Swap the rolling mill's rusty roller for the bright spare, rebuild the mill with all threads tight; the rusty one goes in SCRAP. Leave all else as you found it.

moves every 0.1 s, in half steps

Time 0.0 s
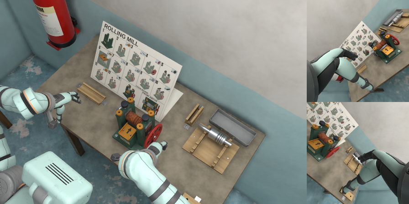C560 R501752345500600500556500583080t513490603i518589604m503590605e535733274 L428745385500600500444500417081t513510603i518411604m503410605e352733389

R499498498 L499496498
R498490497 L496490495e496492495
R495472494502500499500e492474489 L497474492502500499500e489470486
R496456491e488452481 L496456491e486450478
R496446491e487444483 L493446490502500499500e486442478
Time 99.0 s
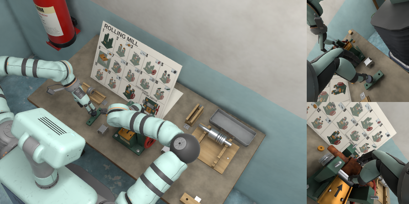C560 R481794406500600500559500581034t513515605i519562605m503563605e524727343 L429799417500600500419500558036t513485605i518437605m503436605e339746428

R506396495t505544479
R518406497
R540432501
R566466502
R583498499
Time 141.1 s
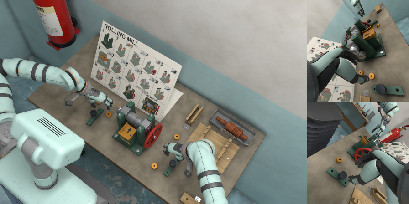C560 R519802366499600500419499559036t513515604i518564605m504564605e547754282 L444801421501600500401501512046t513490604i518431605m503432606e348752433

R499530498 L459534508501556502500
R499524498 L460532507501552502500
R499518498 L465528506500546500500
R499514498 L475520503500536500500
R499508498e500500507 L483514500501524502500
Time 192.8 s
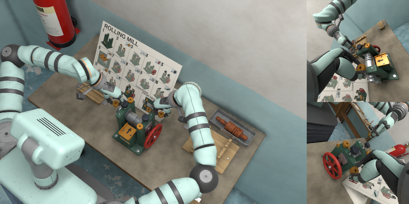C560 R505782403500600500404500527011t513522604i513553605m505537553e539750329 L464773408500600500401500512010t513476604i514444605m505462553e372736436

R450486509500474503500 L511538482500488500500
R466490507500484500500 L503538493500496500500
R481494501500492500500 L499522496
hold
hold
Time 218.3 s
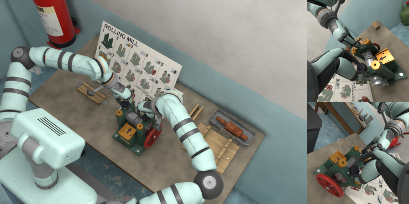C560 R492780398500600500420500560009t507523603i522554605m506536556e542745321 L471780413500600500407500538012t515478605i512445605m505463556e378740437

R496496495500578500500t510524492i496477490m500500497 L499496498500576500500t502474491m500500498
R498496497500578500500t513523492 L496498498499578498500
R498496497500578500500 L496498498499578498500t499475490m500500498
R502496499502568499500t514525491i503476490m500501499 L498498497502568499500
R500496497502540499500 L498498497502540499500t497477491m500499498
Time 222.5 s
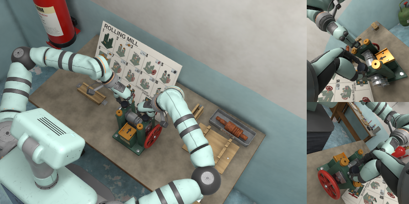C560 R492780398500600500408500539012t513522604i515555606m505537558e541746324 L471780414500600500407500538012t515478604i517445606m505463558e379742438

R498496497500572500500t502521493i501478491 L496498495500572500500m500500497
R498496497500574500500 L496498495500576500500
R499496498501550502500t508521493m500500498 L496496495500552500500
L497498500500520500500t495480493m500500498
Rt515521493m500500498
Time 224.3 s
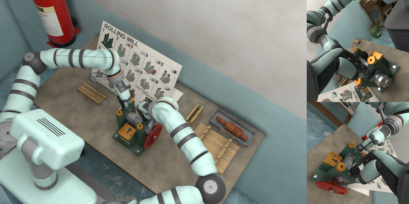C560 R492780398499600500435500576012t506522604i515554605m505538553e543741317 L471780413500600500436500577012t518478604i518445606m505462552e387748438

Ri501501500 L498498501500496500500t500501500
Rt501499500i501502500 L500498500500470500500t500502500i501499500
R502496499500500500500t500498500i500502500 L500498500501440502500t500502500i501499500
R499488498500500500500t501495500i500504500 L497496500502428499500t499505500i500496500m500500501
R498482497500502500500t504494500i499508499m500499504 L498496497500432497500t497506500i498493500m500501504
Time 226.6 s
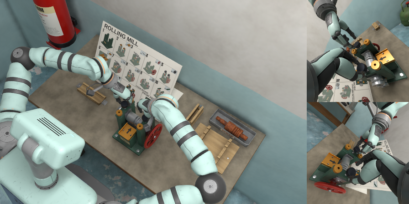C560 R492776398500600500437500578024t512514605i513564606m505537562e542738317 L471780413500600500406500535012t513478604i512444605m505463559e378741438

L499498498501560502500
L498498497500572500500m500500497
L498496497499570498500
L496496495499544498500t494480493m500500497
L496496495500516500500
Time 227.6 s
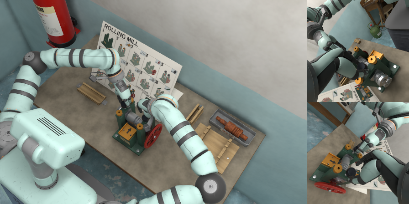C560 R492776398500600500437500578024t512514605i513564606m505537562e542738317 L471780413501600499436501577011t520477604i512444605m506462553e387748438

hold
Rt500499500i499501500 Lt490483494i504520493
R499490498t500494500i499506500 Lt496493498i502509498
R499480498t500489500i499511500 L499498498t501500500i500499500m500501501
R499466498 L498498497t501501500
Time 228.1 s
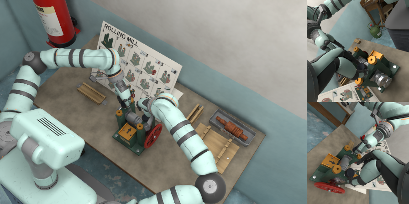C560 R492773398500600500437500578034t512507605i512572606m505537562e542737317 L471780413500600499436501577013t521478605i512443606m506462553e387748438

R499456498i500506499 L496498498501502502500t500501500i500498500
R503452493500502500500 Lt499502500i500498500
R505452484500504500500 L499496498502500499500t499504500i500496500
R512462472500506500500 L499480498t496510500i500490499m500501504
R518474460500508500500 L498458497500500500500t495514500i501487500m500500505
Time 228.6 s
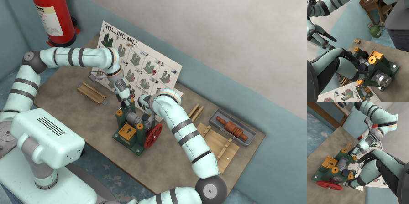C560 R494762394500600500440500580041t512503605i512576605m505537562e542732313 L471777413500600500436500577023t518484605i512435605m506463555e387747438

R526482447500510500500 L489446498500494500500t494515500i500487500m500500505
R530488436500512500500 L476442500500486500500m500500505
R531490433500514500500 L449452505500472500500i500496500m500500504
R531492433500514500500 L423464509500458500500
R529492437499514498500 L406470514500448500500t499501500
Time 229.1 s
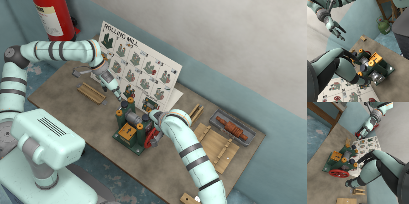C560 R503760376500600501450499587041t512503605i512576605m505537562e543730293 L458765415501600501418500558041t514497605i512424606m506463562e373739437

R528490440497514500500 L400472516498444501500t499500500
R526492447498512501500 L402472514498444501500
R520494456498510501500 L408472513498446501500
R515494467499506498500 L428478510498458501500
R511496477499504498500 L451484508500472500500m500500501
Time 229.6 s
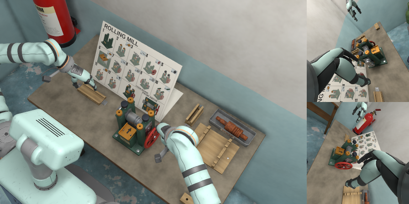C560 R509758364500600501459499591041t512503605i512576605m505537562e541730276 L435759418501600500401501514041t513497605i513424606m506463562e342731426

R507498490 L474490504501484502500
hold
hold
hold
R498496497
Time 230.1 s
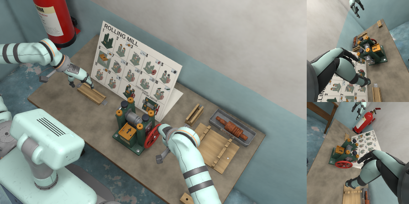C560 R510758364500600500459500591041t512503605i512576605m505537562e540730274 L433758419500600500400500510041t513497605i513424606m506463563e339730424

hold
hold
hold
hold
hold
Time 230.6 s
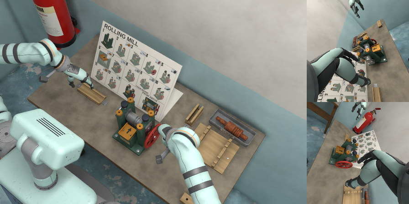C560 R510758364500600500459500591041t512503605i512576605m505537562e540729274 L433758419500600500400500510041t513497605i513424606m506463563e339730424

hold
hold
hold
hold
hold
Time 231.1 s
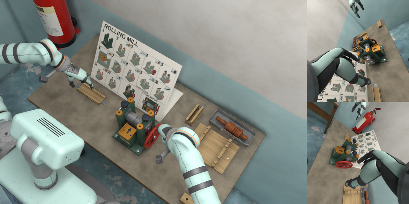C560 R510758363500600500459500591041t512503605i512576605m505537562e540729274 L433758419500600500400500510041t513497605i513424606m506463563e339730424

done
